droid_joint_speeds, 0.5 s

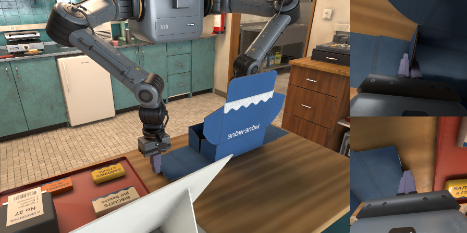R joints 84 49 -123 98 -53 -9 -43, 426 -314 15, 0 0 -100, -1 -100 0, 0. L joints 88 18 -133 107 -44 -40 -8, 453 114 30, 45 0 -90, 0 -100 1, 6. Torso joints 556. Base. Camera 1086 -636 537, -78 47 -41, 53 85 -2

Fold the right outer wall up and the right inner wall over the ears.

[0.00, -0.01, 0.02, 0.03, -0.01, 0.00, 0.03, 1.00, 0.00, 0.00, 0.00, 0.00, 0.00, 0.00, 0.00, 1.00, 0.000, 0.000, 0.000, 0.000]
